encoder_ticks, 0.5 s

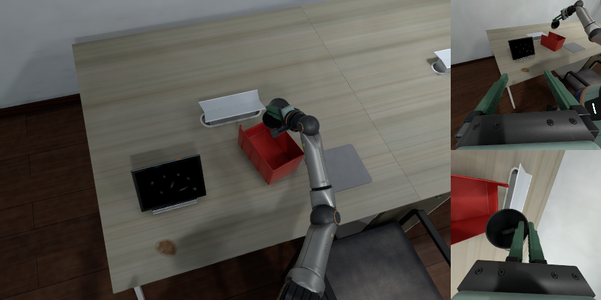R joints -4 74 50 60 -118 65 -109, 373 -826 260, 67 -45 -59, 53 -25 81, 8. L joints 50 40 -15 131 -87 76 8, 373 63 348, 29 -87 -40, -92 -36 12, 80. Torso joints 265. Camera 176 49 1372, 20 -49 -85, -89 -46 6
2007,2889,2614,2731,702,2784,806,8,2619,2507,1877,3542,1061,2918,2143,80,265

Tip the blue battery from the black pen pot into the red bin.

1969,2804,2684,2838,634,2742,761,0,2618,2507,1877,3543,1062,2918,2142,80,265
